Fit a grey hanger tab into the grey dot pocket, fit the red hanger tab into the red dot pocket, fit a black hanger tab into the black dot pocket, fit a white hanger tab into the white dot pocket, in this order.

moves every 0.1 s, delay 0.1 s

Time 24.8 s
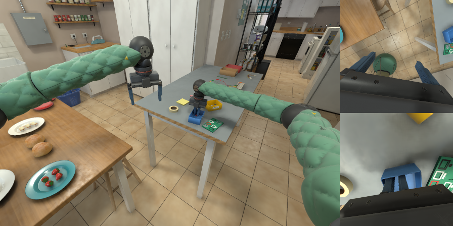C534 R546645460500600500591500458011e627580362 L475580391500600500595500531110e371553324

R501463492500501499500e499487503
R506470486501505500500
R513483478500509500500
R523493468500514500500
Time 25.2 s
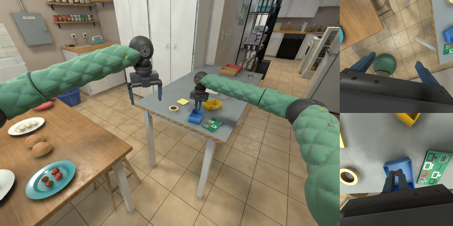C534 R547633458500600500590500457011e631575360 L475580391500600500595500531110e371553324

R527498460500518500500
R528506459500518500500
R523513465499515500500e524502479
R514520477499510500500 L499499499
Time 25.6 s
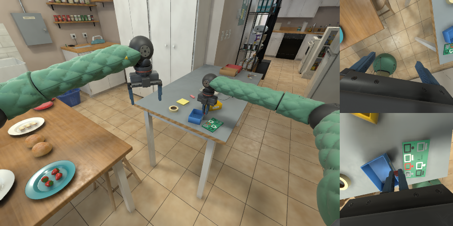C534 R558632443500600501577501436011e645574350 L474580391500600500595500531110e371553324

R508523487499506500500
R502520494
R501512497500501500500
R500505498 L499498498
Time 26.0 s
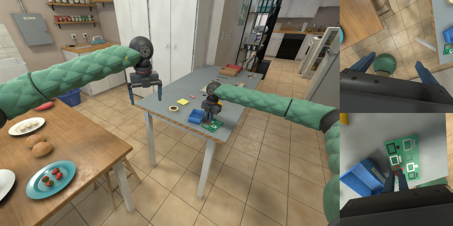C534 R562641437500600500570500429011e650576346 L474580392500600500595500531110e371553325

hold
L499498498
R499498499
hold
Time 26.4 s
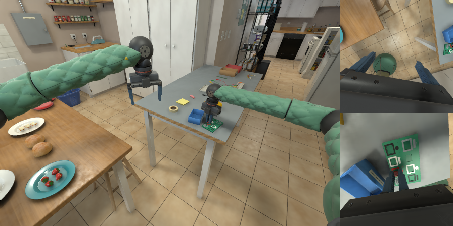C534 R562643437500600500570500428011e650577345 L474580391500600500595500531110e371553324

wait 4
R500500499
R500502499
R499503499
R499502499
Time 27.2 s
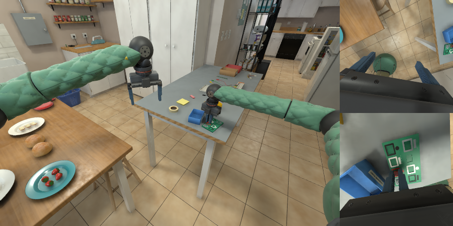C534 R562644437500600500570500429011e650577345 L474580391500600500595500531110e371553324

R499501499
hold
hold
hold
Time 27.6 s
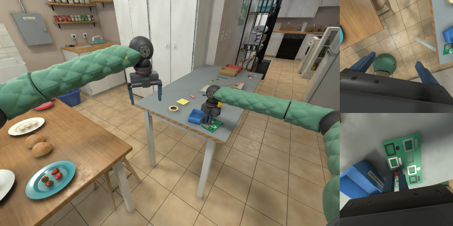C534 R562645437500600500570500429011e650577345 L474580391500600500595500531110e371553324

hold
hold
hold
R500498498500500500505
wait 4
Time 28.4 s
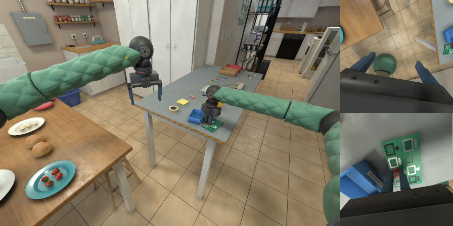C534 R562645437500600500570500429016e650577345 L474580391500600500595500531110e371553324

hold
R499489500
R500479502
R504471509500499500500
R508470518500497500500
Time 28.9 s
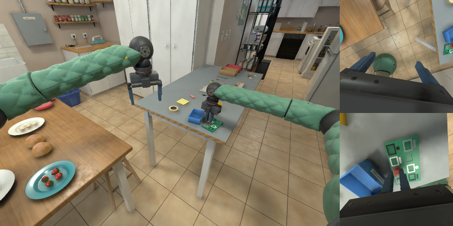C534 R562640438500600500570500429016e650576345 L474580391500600500595500531110e371553324

R513477531500495500500e484494516
R517487542500494500500
R520495548500494500500
R521497549501494500500
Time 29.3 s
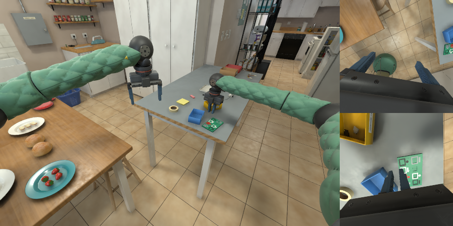C534 R568632452500600499575500434016e646573350 L474580392500600500595500531110e371553325

R521497550501493499500
R521498549501493499500
R521498549501494499500
R520498545501494500500e456499529
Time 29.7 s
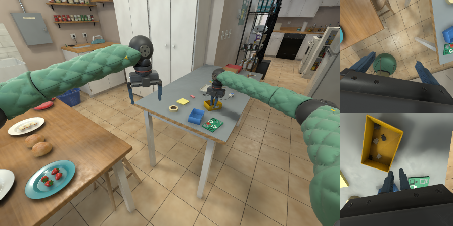C534 R577632473500600499581500441016e635574358 L474580391500600500595500531110e371553324

R515497537501495500500
R511498526501496499500
R507498515
R505497510
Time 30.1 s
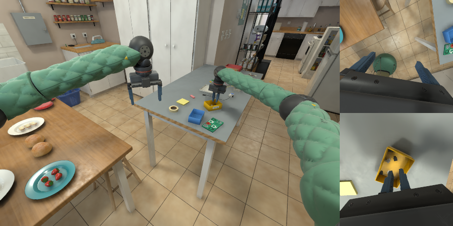C534 R583633487500600499584500446016e623572365 L474580391500600500595500531110e371553324

R502498504501499500500
R501498502
R500498501
R500498501
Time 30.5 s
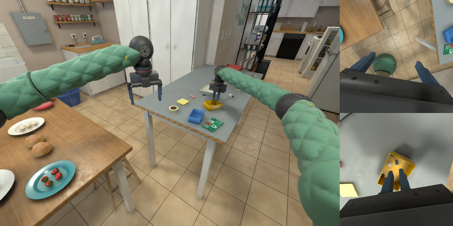C534 R584633490500600500585500447016e620572367 L474580391500600500595500531110e371553324

hold
R499498499
hold
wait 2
R502507496
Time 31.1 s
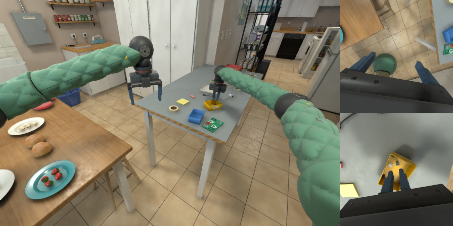C534 R584633490500600500585500447016e619572367 L475580391500600500595500531110e371553324

R505517494
R507524493500501500500
R506523494
R505519495
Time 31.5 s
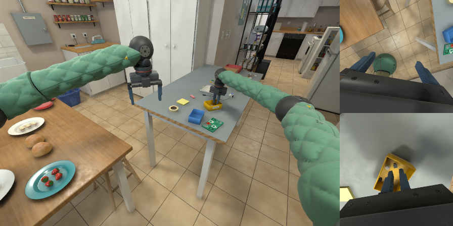C534 R586637489500600500585500447016e621575366 L475580391500600500595500531110e371553324

R502510497
R499504497
R497500496
R495499496
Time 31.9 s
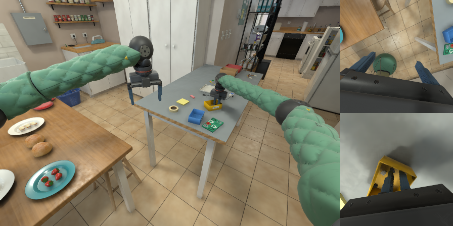C534 R587645488500600500585500447016e622578365 L474580391500600500595500531110e371553324

R495499496
R494499496
R495499496e487501507
R494499496
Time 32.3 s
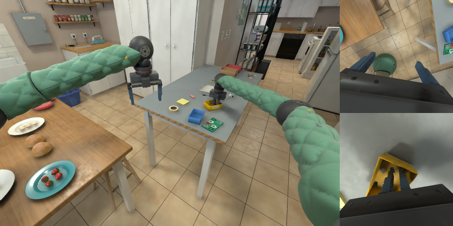C534 R586645487500600500585500447016e622578365 L474580391500600500595500531110e371553324

R494499496
hold
R497498498
R497495499
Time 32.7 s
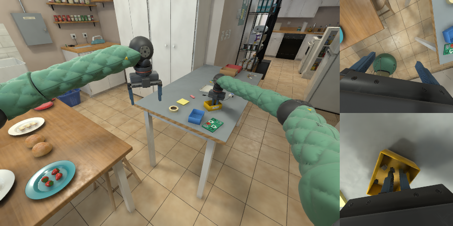C534 R584645486500600500585500447016e623578365 L474580391500600500595500531110e371553324

R496491500
R495491502
R495494502
R496497501
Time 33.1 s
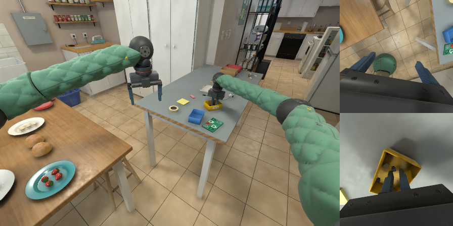C534 R583644487500600500585500447016e622577365 L474580391500600500595500531110e371553324

R498498500
hold
R499498499
hold
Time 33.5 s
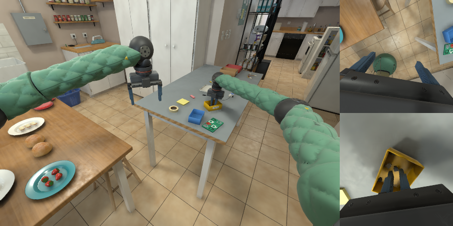C534 R582644488500600500585500447016e620577366 L474580391500600500595500531110e371553324

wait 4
R500500498500498500500
R501502498500497499500
R501504498
R500503498501499500500
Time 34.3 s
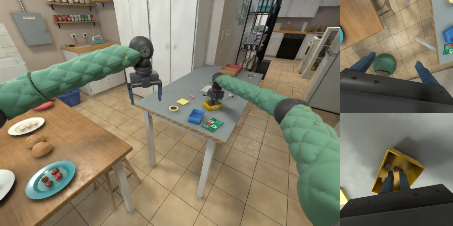C534 R582644488500600500586500449016e620577366 L474580391500600500595500531110e371553324

hold
R500499498
hold
hold
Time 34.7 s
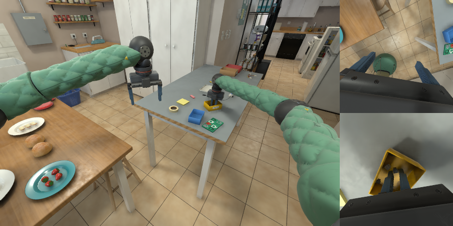C534 R582646487500600500586500449016e621578365 L474580391500600500595500531110e371553324

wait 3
R499497499500500500497
hold
hold
R500498498500500500497
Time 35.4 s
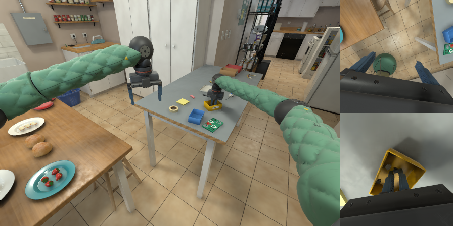C534 R582646488500600500586500449013e620578366 L474580391500600500595500531110e371553324

hold
R499498498500500500497
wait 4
R500488499
R500478498
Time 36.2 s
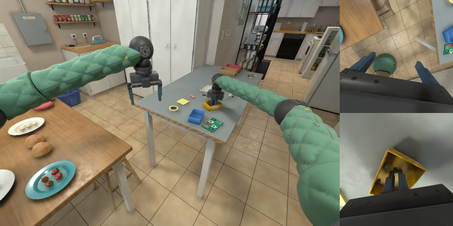C534 R582646487500600500586500449011e621578366 L474580391500600500595500531110e371553324

R499466497
R498463494500501500500
R496470485500503500500e503491500
R493483472500505500500e514496493
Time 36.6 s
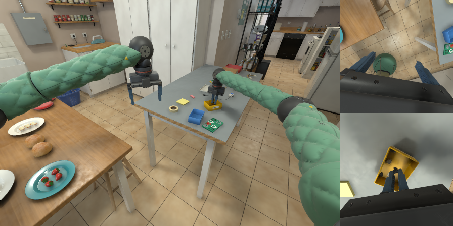C534 R582637487500600500586500449011e623574365 L474580391500600500595500531110e371553324

R489493458500507500500e524502485
R487497448500509500500e528506481
R485498444500510500500e528506479
R485500443499510500500e525504480
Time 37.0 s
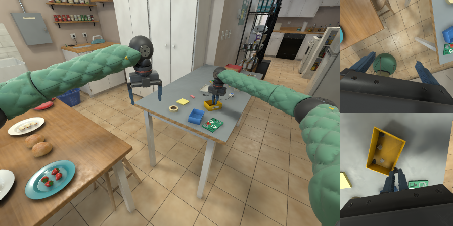C534 R578631472500600501581500441011e636572357 L474580391500600500595500531110e371553324

R485505446499510501500
R487513453499508501500
R491520468499506501500
R494525480
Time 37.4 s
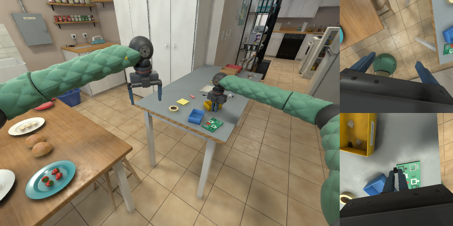C534 R573633451500600501572500431011e648573348 L474580391500600500595500531110e371553324

R497522491
R499514496
R499505498 L499498498
R499501498
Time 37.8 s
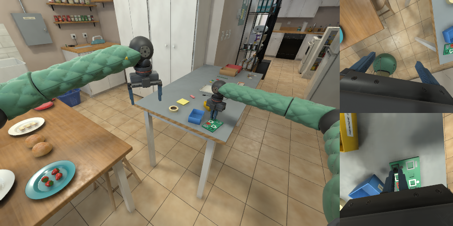C534 R571642446500600500570500429011e649576346 L474580391500600500595500531110e371553324

hold
hold
hold
hold
hold
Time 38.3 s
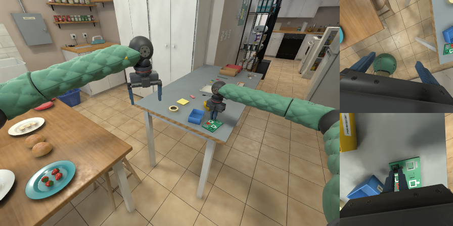C534 R571643446500600500570500429011e650577346 L474580391500600500595500531110e371553324

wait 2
R500500499
R500502499
R499503499
R499502499
R499500498500501499500
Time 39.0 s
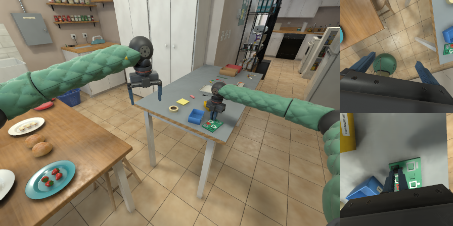C534 R571644446500600500570500429011e649577346 L474580391500600500595500531110e371553324

hold
R499498499
hold
hold
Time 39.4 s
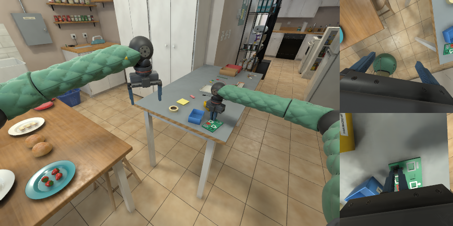C534 R571645446501600500570500428011e649577346 L474580391500600500595500531110e371553324

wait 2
R499498498500500500507
hold
R500498499
hold
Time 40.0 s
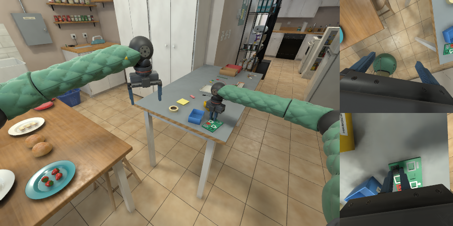C534 R571645446500600500570500428018e649577346 L474580391500600500595500531110e371553324

hold
hold
R499489499
R499480500501501500500e495495506
R500471507501504500500
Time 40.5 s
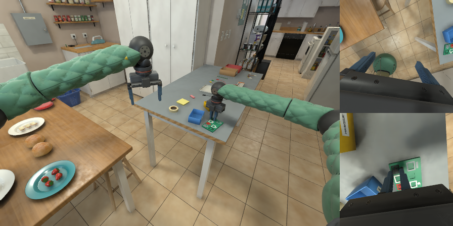C534 R571643446500600500570500428018e649577346 L474580391500600500595500531110e371553324

R501469515500509500500
R501477528500516500500
R502488539500522500500
R503495548500527500500
